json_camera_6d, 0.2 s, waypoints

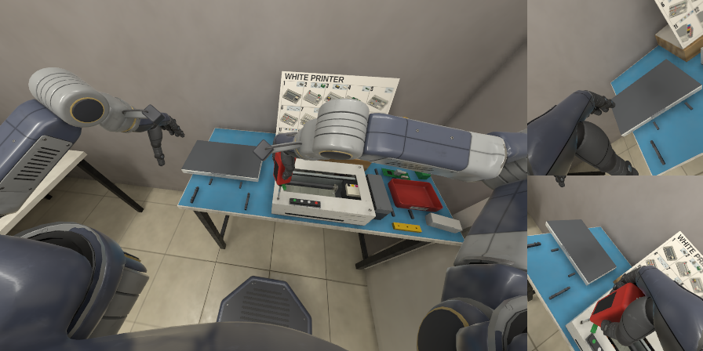R 48 -21 470, -4 60 80, -30 -77 56, 36, tips 15 20 124, 21 71 125, 4 72 125, -13 69 121, -28 67 109. L -267 -84 507, 0 60 80, -15 79 -60, 96, tips 15 12 123, 21 -105 125, 4 -106 125, -12 -107 122, -28 -104 102. Base. Camera 1427, 0 -60 -80
{"right": {"position": [0.048, -0.021, 0.470], "rotation": [-0.954, 0.212, -0.211, -0.296, -0.771, 0.564], "gripper": 0.036, "thumb": [0.015, 0.020, 0.124], "index": [0.021, 0.071, 0.125], "middle": [0.004, 0.072, 0.125], "ring": [-0.013, 0.069, 0.121], "little": [-0.028, 0.067, 0.109]}, "left": {"position": [-0.267, -0.084, 0.507], "rotation": [0.989, 0.114, -0.092, -0.146, 0.790, -0.596], "gripper": 0.096, "thumb": [0.015, 0.012, 0.123], "index": [0.021, -0.105, 0.125], "middle": [0.004, -0.106, 0.125], "ring": [-0.012, -0.107, 0.122], "little": [-0.028, -0.104, 0.102]}, "base": [0.000, 0.000, 0.000]}

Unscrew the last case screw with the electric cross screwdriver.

{"right": {"position": [0.060, -0.035, 0.458], "rotation": [-0.959, 0.199, -0.200, -0.279, -0.774, 0.568], "gripper": 0.021, "thumb": [0.016, 0.048, 0.116], "index": [0.021, 0.056, 0.122], "middle": [0.004, 0.063, 0.122], "ring": [-0.012, 0.066, 0.121], "little": [-0.028, 0.067, 0.109]}, "left": {"position": [-0.267, -0.083, 0.506], "rotation": [0.989, 0.114, -0.091, -0.146, 0.790, -0.595], "gripper": 0.096, "thumb": [0.015, 0.012, 0.124], "index": [0.022, -0.106, 0.124], "middle": [0.004, -0.106, 0.125], "ring": [-0.013, -0.107, 0.121], "little": [-0.028, -0.104, 0.103]}, "base": [0.000, 0.000, 0.000]}
